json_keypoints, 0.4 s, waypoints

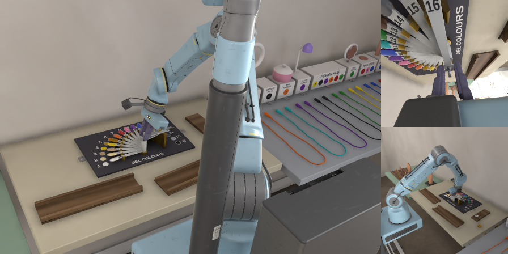R 557 -9 886, -1 37 -93, -100 -3 0, 17. Base. Camera -444 513 1679, 68 -48 -56, -53 -84 8
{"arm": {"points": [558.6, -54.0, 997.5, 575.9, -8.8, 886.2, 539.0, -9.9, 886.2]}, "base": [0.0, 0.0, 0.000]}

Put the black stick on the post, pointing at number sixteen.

{"arm": {"points": [558.0, -52.6, 994.4, 566.8, -7.7, 883.0, 546.8, -8.3, 883.0]}, "base": [0.0, -0.1, 0.000]}
